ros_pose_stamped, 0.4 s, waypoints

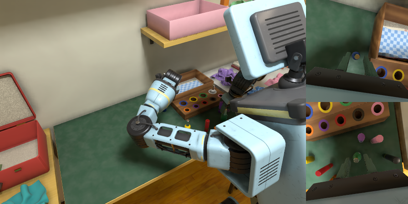R 386 -19 80, 27 0 -96, -1 -100 -1, 40. L 612 216 80, 43 0 -90, 0 -100 0, 40. Base. Camera -148 611 762, 72 -31 -63, -44 -89 -7
right_pose: {position: {x: 0.3864, y: -0.0194, z: 0.0798}, orientation: {x: -0.991, y: 0.004, z: -0.134, w: 0.003}}
right_gripper: {position: 0.0401}
left_pose: {position: {x: 0.6125, y: 0.2160, z: 0.0803}, orientation: {x: -0.976, y: 0.002, z: -0.219, w: 0.001}}
left_gripper: {position: 0.0397}
base: {forward: 0.0000, left: 0.0000, turn_left: 0.000}

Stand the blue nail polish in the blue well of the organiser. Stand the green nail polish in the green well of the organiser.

right_pose: {position: {x: 0.3909, y: -0.0194, z: 0.0619}, orientation: {x: -0.991, y: 0.004, z: -0.131, w: 0.003}}
left_pose: {position: {x: 0.6210, y: 0.2159, z: 0.0638}, orientation: {x: -0.975, y: -0.001, z: -0.223, w: -0.002}}
base: {forward: 0.0000, left: -0.0001, turn_left: 0.000}
